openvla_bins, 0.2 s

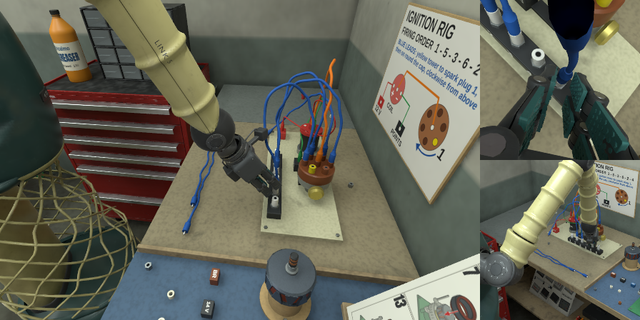R 71 60 636, 54 52 67, 38 56 -74, 19. Base. Camera 520, -1 -79 -61

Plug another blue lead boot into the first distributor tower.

113 122 117 126 123 128 43 128 128 128
